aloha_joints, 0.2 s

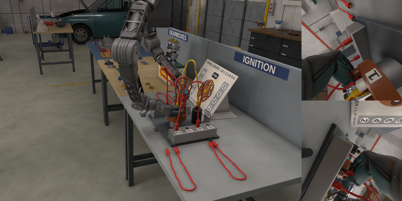R joints -8 12 -122 62 -127 -51 42, -151 128 905, 69 71 -13, -72 70 0, 14, tips 15 33 124, 21 61 125, 4 62 125, -13 57 122. L joints 29 51 -124 93 -87 81 -51, -138 322 926, -90 -41 -13, 41 -91 5, 7, tips 12 -32 124, 21 -55 126, 7 -54 126, -13 -47 122. Torso joints 604. Base. Camera 101 1534 1500, -6 -92 -39, -100 6 2
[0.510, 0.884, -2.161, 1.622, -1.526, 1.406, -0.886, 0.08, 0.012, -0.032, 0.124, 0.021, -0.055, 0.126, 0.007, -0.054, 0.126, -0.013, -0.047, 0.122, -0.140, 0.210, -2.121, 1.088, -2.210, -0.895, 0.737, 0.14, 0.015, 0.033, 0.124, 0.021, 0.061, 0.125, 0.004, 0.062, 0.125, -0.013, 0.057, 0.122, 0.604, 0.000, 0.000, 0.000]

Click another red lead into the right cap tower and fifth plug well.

[0.511, 0.883, -2.160, 1.619, -1.528, 1.405, -0.887, 0.00, 0.019, -0.070, 0.106, 0.019, -0.033, 0.115, 0.005, -0.041, 0.119, -0.012, -0.043, 0.119, -0.140, 0.211, -2.121, 1.089, -2.210, -0.895, 0.737, 0.00, 0.019, 0.064, 0.110, 0.020, 0.042, 0.118, 0.004, 0.052, 0.121, -0.013, 0.057, 0.122, 0.604, 0.000, 0.000, 0.000]
